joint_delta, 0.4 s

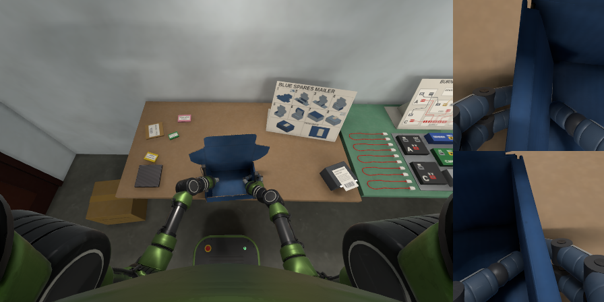R joints -6 -19 87 62 -36 36, 470 -142 846, 75 -7 -66, -3 -100 7, 3, tips 0 -11 142, 12 10 146, -12 10 146. L joints -14 -15 93 40 -48 80, 452 101 849, 46 6 -88, 10 -99 -2, 27, tips 0 26 144, 12 -18 145, -12 -18 145. Torso joints 781. Base. Head 0 60. Camera 96 0 1771, 50 0 -87, 0 -100 0

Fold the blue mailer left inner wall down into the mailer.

R504501480542506448497t500514494i500483493m500484493 L507500500510494489494t500492498i500503500m500503500 B500500500
